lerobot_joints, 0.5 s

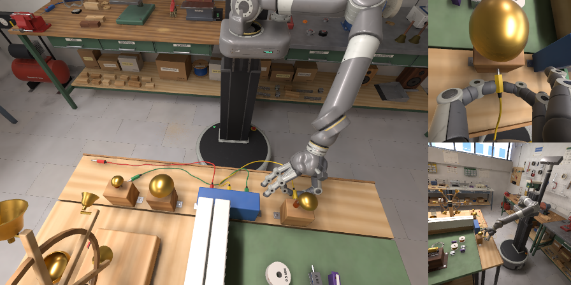R joints -70 79 -58 100 73 26 66, 680 184 50, 51 -24 -83, -13 -97 21, 7, tips 0 -17 156, 30 100 174, 0 13 159, -30 100 173. Torso joints 908. Base. Camera 999 -61 760, -60 -6 -80, -8 100 -1
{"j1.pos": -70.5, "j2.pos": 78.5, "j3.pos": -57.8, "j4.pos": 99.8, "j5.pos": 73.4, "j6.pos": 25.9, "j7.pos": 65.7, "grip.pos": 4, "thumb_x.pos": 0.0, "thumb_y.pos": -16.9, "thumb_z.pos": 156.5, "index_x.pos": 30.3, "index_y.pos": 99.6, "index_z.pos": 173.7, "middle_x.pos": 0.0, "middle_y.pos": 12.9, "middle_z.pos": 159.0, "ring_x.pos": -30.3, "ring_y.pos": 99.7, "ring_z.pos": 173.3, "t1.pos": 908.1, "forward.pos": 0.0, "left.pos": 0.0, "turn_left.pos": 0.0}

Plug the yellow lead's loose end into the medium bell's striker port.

{"j1.pos": -71.0, "j2.pos": 82.2, "j3.pos": -60.8, "j4.pos": 96.1, "j5.pos": 66.6, "j6.pos": 29.1, "j7.pos": 71.9, "grip.pos": 0, "thumb_x.pos": 0.0, "thumb_y.pos": 0.3, "thumb_z.pos": 146.0, "index_x.pos": 30.3, "index_y.pos": 94.5, "index_z.pos": 175.8, "middle_x.pos": 0.0, "middle_y.pos": -15.7, "middle_z.pos": 139.6, "ring_x.pos": -30.3, "ring_y.pos": 95.5, "ring_z.pos": 175.8, "t1.pos": 907.8, "forward.pos": 0.0, "left.pos": 0.0, "turn_left.pos": 0.0}
